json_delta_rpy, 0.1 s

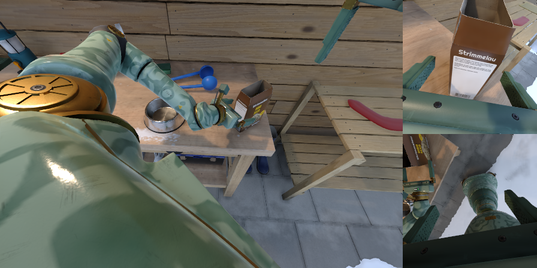R 405 54 1296, 0 0 -100, 0 -100 0, 110. L 481 273 988, 90 -11 -42, -12 -99 -1, 110. Camera 83 54 1432, 39 43 -81, 75 -67 1

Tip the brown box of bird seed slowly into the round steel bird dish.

{"left": {"position": {"x": 8.9, "y": -1.7, "z": -2.7}, "rotation": {"roll": 0.0, "pitch": -1.2, "yaw": 0.4}, "grip": 0.97}}
